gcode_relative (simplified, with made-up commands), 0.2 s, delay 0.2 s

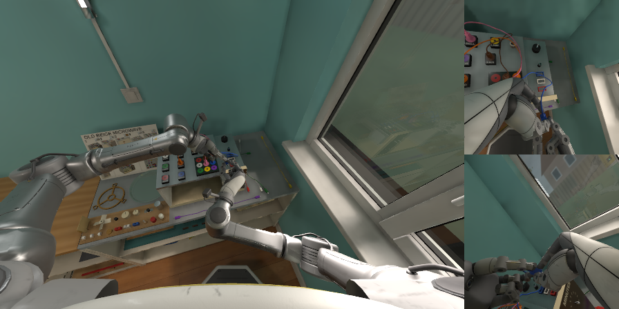R 528 21 1125, 91 34 -23, 38 -91 17, 1, tips 16 38 134, 17 62 135, 7 48 69, -11 47 61. L 549 34 1133, -36 -77 -52, -70 -15 70, 6, tips 16 -35 133, 17 -67 134, 7 -47 80, -10 -44 71. Base. Head 0 49. Camera 134 2 1636, 66 0 -75, 0 -100 0

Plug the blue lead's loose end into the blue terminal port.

T1 G91 G1 X0.0 Y0.0 Z0.0 A0.0 B0.0 C0.0 S0.0
T2 G91 G1 X0.0 Y0.0 Z0.0 A0.0 B0.0 C0.0 S13.7
T2 M100 (thumb) 0.5 -2.7 0.0
T2 M100 (index) 0.4 2.4 0.1
